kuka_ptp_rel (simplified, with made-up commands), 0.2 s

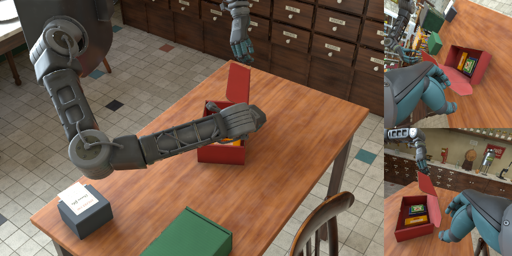R joints 48 54 -44 89 108 -70 -29, 543 -228 1055, -24 33 -91, 58 81 14, 45, tips 15 17 125, 21 76 125, 4 76 125, -12 77 122. L joints 55 56 -55 108 90 -66 -76, 535 183 1051, 48 0 -88, 29 95 15, 43, tips 15 -18 124, 21 -76 125, 4 -76 126, -13 -77 122. Torso joints 425. Base. Camera 597 -1230 1914, -15 75 -65, 99 16 -5

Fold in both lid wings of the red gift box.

R: PTP_REL {A1 2.71, A2 0.05, A3 -1.33, A4 2.35, A5 -5.02, A6 -3.31, A7 -6.10}
R: GRIP(44.7)
L: PTP_REL {A1 -4.32, A2 2.80, A3 1.74, A4 -0.04, A5 4.15, A6 3.74, A7 -17.62}
